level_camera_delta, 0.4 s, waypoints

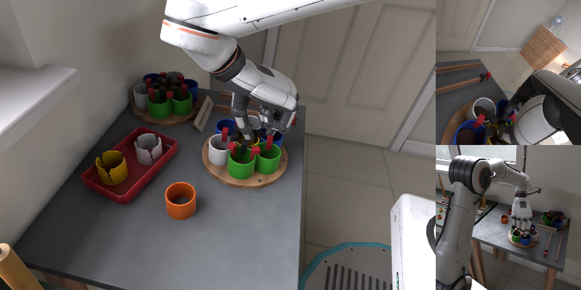R 112 423 514, 6 100 2, 97 -7 24, 11, tips 21 43 176, 21 90 178, 10 62 97, -14 57 86, -31 57 78. Base. Camera 493, 3 67 74, 100 -5 0

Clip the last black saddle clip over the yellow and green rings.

R511468519500474500511t500492500i500507500m499499506r500500507l501499505 B500500500
